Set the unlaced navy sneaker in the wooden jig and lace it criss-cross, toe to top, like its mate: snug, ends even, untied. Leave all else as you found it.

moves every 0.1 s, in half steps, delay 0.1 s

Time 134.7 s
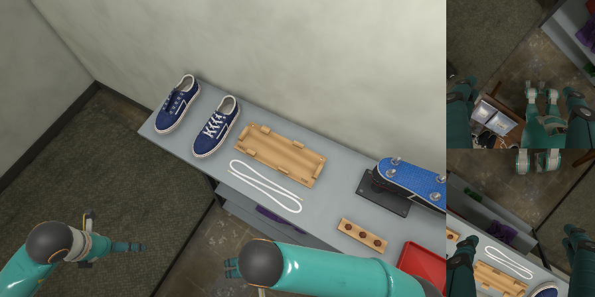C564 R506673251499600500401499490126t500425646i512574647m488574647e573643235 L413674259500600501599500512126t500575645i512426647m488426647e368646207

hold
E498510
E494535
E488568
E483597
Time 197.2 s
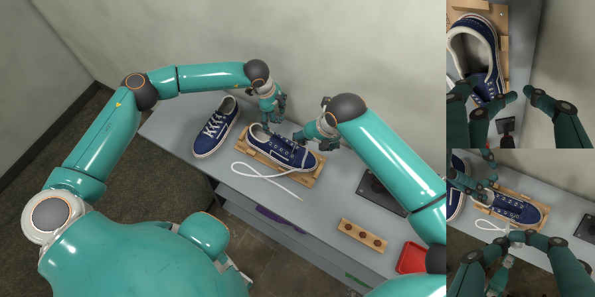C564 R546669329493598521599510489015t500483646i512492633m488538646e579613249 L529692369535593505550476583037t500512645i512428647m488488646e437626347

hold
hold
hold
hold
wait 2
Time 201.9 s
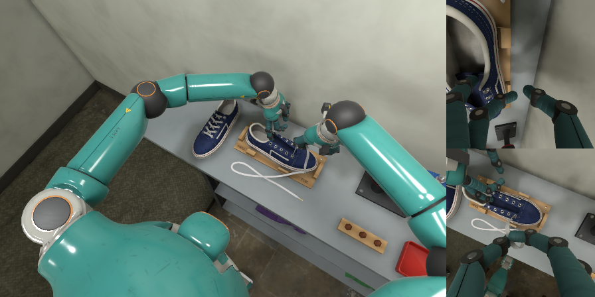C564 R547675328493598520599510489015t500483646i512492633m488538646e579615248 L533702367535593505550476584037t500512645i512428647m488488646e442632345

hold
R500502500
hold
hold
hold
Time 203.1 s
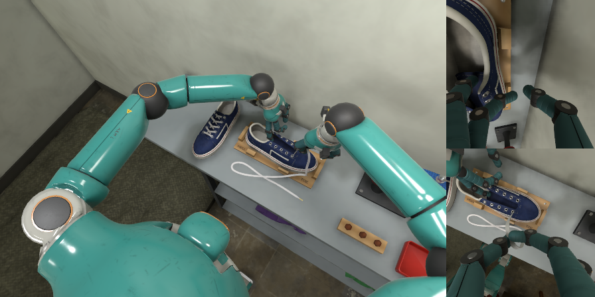C564 R548676324495599515599507492015t500483646i512492633m488538646e580615247 L533703367535593505550477583037t500512645i512428647m488488646e442632345

R512516471
R511520472
R511520472 Li500500499
R510520475 Li500498498
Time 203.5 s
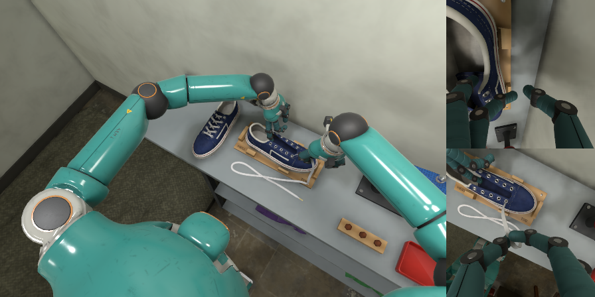C564 R551680318495599513600506493015t500483646i512492633m488538646e583616241 L533703367535593505550477583037t500512645i512428647m488488646e442632345

R508520479498502501500
R502510492497502499500
R497498507 Li500499500
R491490520 Li500502501
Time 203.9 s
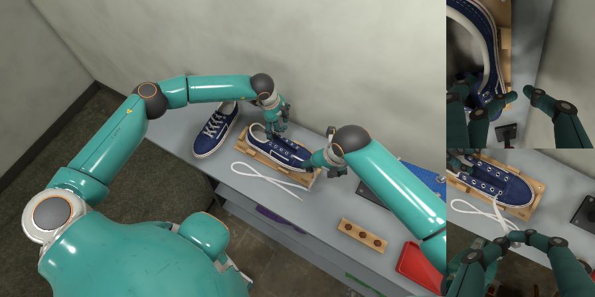C564 R552683314495599512600505492015t500483646i512492633m488538646e583617240 L533703367535593505550476583038t500512645i512426646m488488646e442632345

R491488527499498498500
R490490533499494498500
R493498533501492497500e483494532 Li500502501
R494512528502488496500 Li500502501
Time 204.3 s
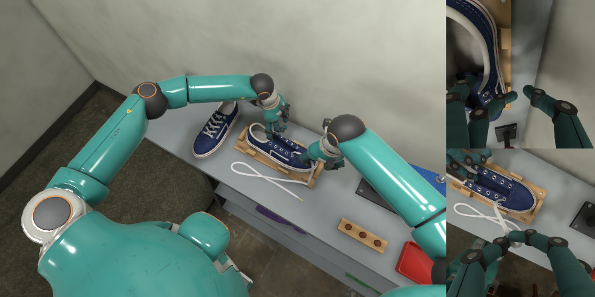C564 R550681320496599511600505495015t500483646i512492633m488538646e580617246 L533703367535593505550476584037t500512645i512427646m488488646e442632345

R498522520502486496500
R505530508506484498500 Li500502501
R509532504512482500500 Li500502501
R513534499518482503500
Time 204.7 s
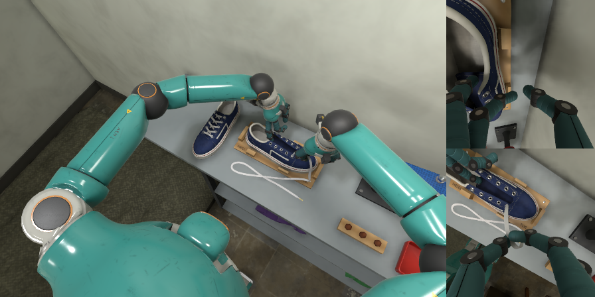C564 R550686324497599514600502506015t500483646i512492633m488538646e580620247 L533703367535593505550477584037t500512645i512428647m488488646e442632345

R514532496520482506500 Li500501501
R514526496518484505500
R509520499512490504500 Li500500501
R504512500507494503500 Li500499499
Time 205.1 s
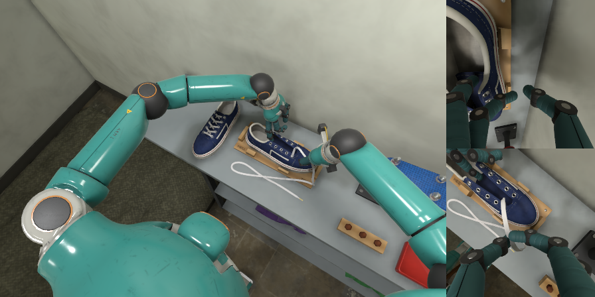C564 R553692324491596526598504519015t500483646i512492633m488538646e584625240 L533703367535593505550477583037t500512645i512429647m488488646e442632345

Li500498498
hold
hold
Li500498499
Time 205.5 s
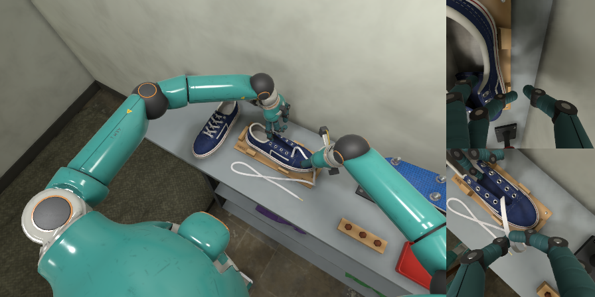C564 R553693324490596528598504521015t500483646i512492633m488538646e584625239 L533703367535593505550477584037t500512645i512428646m488488646e442632345

Li500500501
Li500502501
hold
Li500503501
Li500502501
Li500502501
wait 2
R498492501497504499500
R494482502492508498500 Li500501501
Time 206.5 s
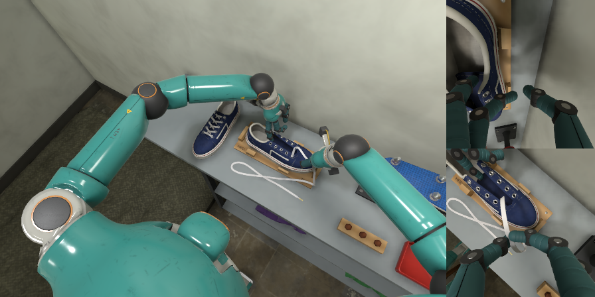C564 R553693324490596527598504520015t500483646i512492633m488538646e584625239 L533703367535593505550477584037t500512645i512428647m488488646e442632345

R489472502486512497500
R488464500484516494500
R487462499482518495500 Li500499500
R489464498483518496500 Li500498499
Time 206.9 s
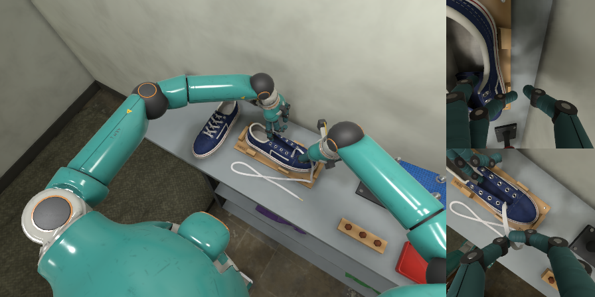C564 R551685324496598517600503508015t500483646i512492633m488538646e581620245 L533703367535593505550477584037t500512645i512428648m488488646e442632345

R492474488488520500500
R495482477493522504500
R496490472497524507500 Li500498498
R498494471500522507500e513490473
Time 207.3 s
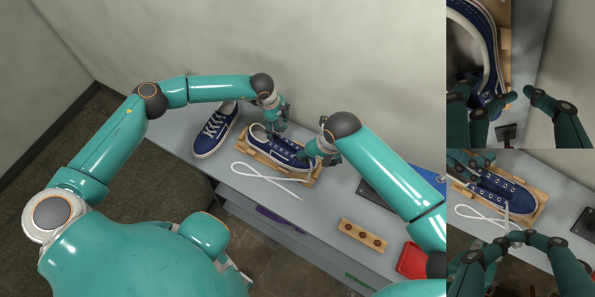C564 R549681319496599512600505492015t500483646i512492633m488538646e581617245 L533703367535593505550477584038t500512645i512427647m488488646e442632345

R501504471500516507500e514494470
R505512471500508504500 Li500500501
R508520471502504503500 Li500502501
R509524473504500502500
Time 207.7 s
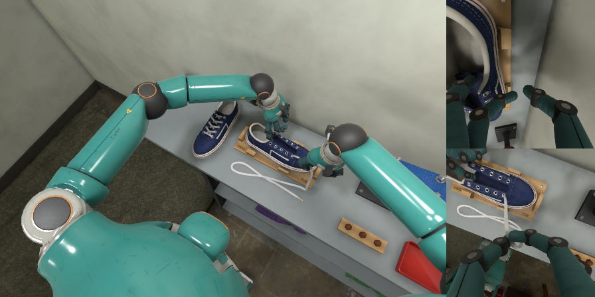C564 R550683313493599514598509484015t500483646i512492633m488538646e584617238 L533703367535593505550476583038t500512645i512426646m488488646e442632345

R508524476 Li500503502
R508522479503500501500
R505522482503500501500 Li500502501
R505524482503500501500
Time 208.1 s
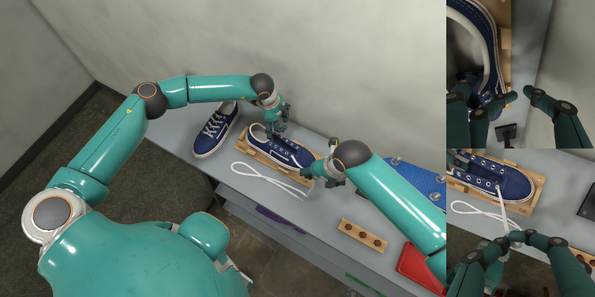C564 R552688308493598516598510484015t500483646i512492633m488538646e586619233 L533703367535593505550477584037t500512645i512427647m488488646e442632345

R505524485503500501500 Li500500499
R505522485503500501500
R504518488503500501500 Li500499499
R504512491503500501500
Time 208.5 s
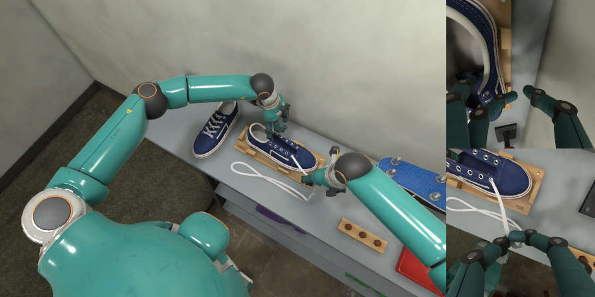C564 R553693305492598518598511485015t500483646i512492633m488538646e587621229 L533703367535593505550476584037t500512645i512427646m488488646e442632345

R502506496
Li500500501
Li500502501
hold
Li500503501
hold
Li500502501
Li500501501
hold
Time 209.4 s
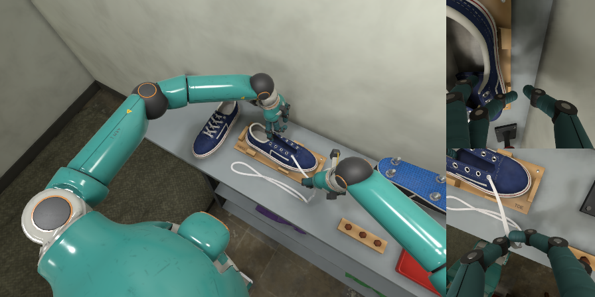C564 R553694305492598519598511485015t500483646i512492633m488538646e588622228 L533703367535593505550477584037t500512645i512428647m488488646e442632345

hold
R500500504500498500500 Li500500499
R501498509500496500500 Li500498499
R502494515501494497500
R503490519501494497500 Li500498498
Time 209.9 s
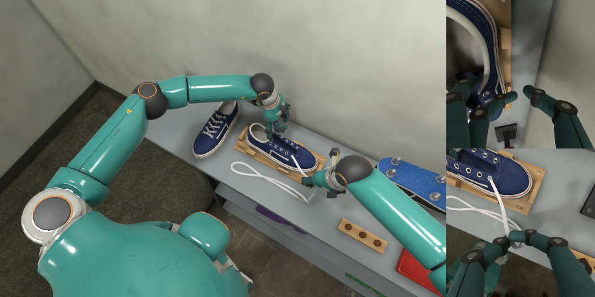C564 R553693307492598519599510487015t500483646i512492633m488538646e587622230 L533703367535593505550477584037t500512645i512427647m488488646e442632345

R498488520498494497500
R497486518496494498500 Li500499499
R497486518496494498500 Li500500501
R498486520498494497500 Li500502501
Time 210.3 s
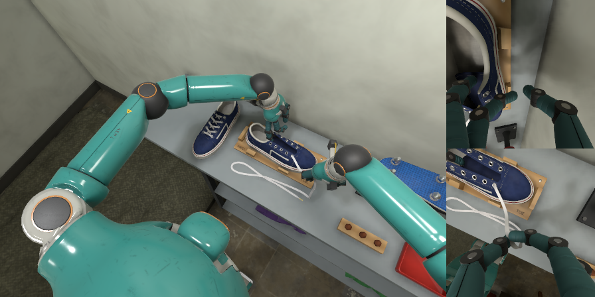C564 R553690311493598516599508492015t500483646i512492633m488538646e586621234 L533703367535593505550476583038t500512645i512426645m488488646e442632345

R497490521497494495500
R497492521497494495500 Li500502501
R498492523495492496500 Li500502501
R497492521495492496500
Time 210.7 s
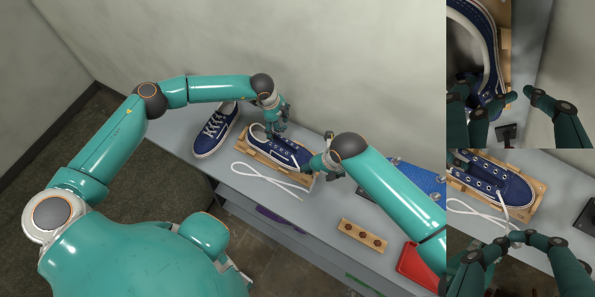C564 R552688315496599513600505497015t500483646i512492633m488538646e583620240 L533703367535593505550476584037t500512645i512428646m488488646e442632345

R497494518497494495500 Li500502501
R499496513500496496500
Li500502501
R501500502
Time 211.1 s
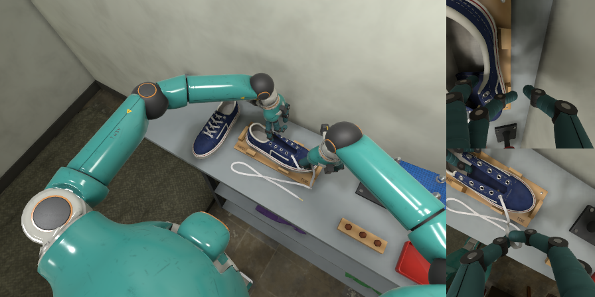C564 R552687318498599512600502500015t500483646i512492633m488538646e582620244 L533703367535593505550477584037t500512645i512428647m488488646e442632345

Li500501501
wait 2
Li500499499
hold
Li500498498
Li500497498
Li500497499
Li500499500
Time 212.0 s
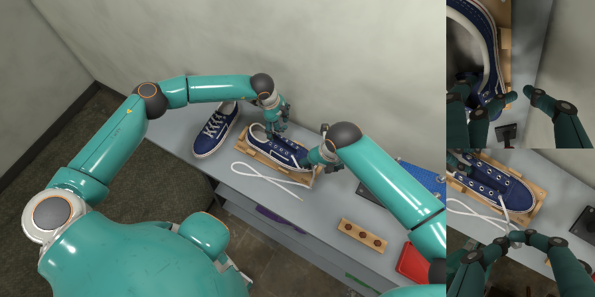C564 R552687318498599512600502500015t500483646i512492633m488538646e582620244 L533703367535593505550476583038t500512645i512427646m488488646e442632345

R500498500498500501500 Li500502501
R497494499498502501500
R494486499499508503500
R492476498498512504500e500482500 Li500502501
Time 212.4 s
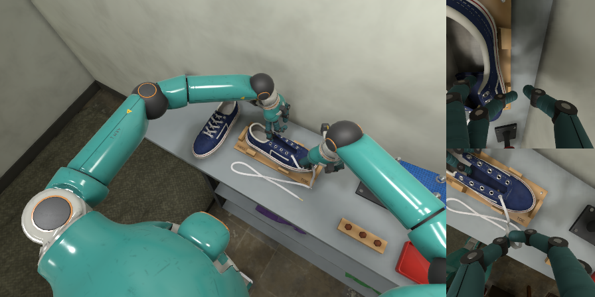C564 R552686318497599511600503498015t500483646i512492633m488538646e582619244 L533703367535593505550476583038t500512645i512427646m488488646e442632345

R490470499498516504500 Li500502501
R489474505498514504500
R489482509499508503500 Li500502501
R491490515 Li500502501
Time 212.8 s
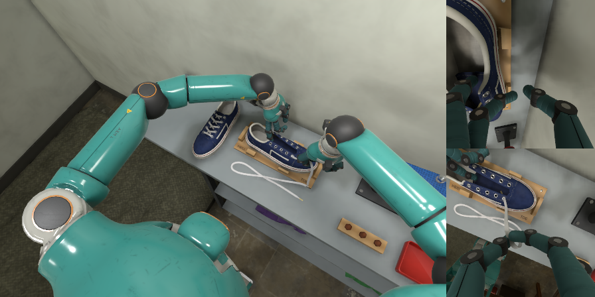C564 R549681318495599510599506488015t500483646i512492633m488538646e581616245 L533703367535593505550476583037t500512645i512428647m488488646e442632345

R493496519
R495504515500498500500 Li500501501
R499510510502494499500
R502512506501494497500 Li500500501
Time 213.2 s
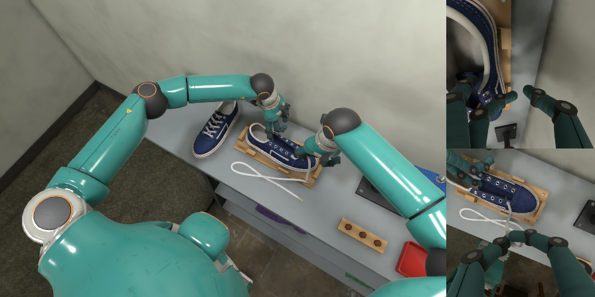C564 R548680322495599511599506489015t500483646i512492633m488538646e580616248 L533703367535593505550477584037t500512645i512428647m488488646e442632345

R502508506 Li500499499
R499504503500498500500 Li500498498
R500502500
hold
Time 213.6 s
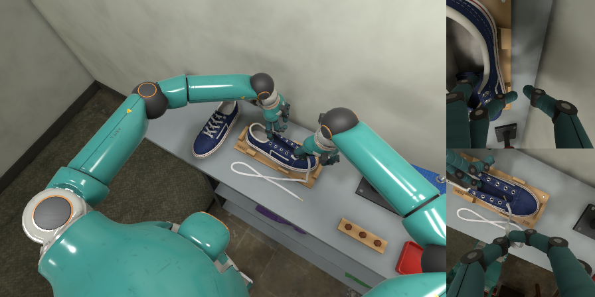C564 R548682323496599511600505491015t500483646i512492633m488538646e579617248 L533703367535593505550477584037t500512645i512428647m488488646e442632345

Li500498499
Li500500501
Li500502501
hold
Li500503501
Li500502501
Li500502501
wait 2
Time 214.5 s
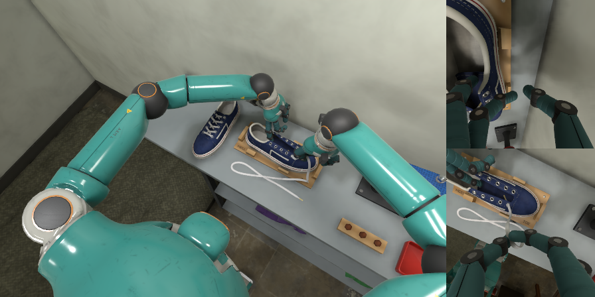C564 R548682322496599511600505491015t500483646i512492633m488538646e579617248 L533703367535593505550477584037t500512645i512428647m488488646e442632345

R500500504500498500500
R499502510501494497500 Li500501501
R497502514502490496500
R498504515502488496500
R501508513502486496500 Li500500499
